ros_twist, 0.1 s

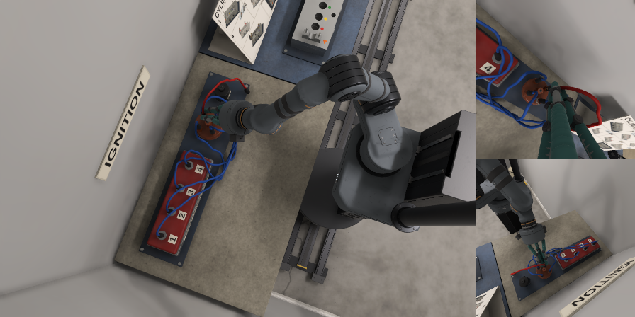R 617 44 1081, 67 -6 -74, 74 -7 67, 13. Base. Camera 385 347 2286, 7 -16 -98, -95 -32 -2

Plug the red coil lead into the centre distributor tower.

twist: {linear: {x: 0.010, y: -0.026, z: -0.149}, angular: {x: -0.06, y: 0.07, z: 0.19}}
gripper: {position: 0.000}
cmd_vel: {linear: {x: 0.000, y: 0.000}, angular: {z: 0.00}}
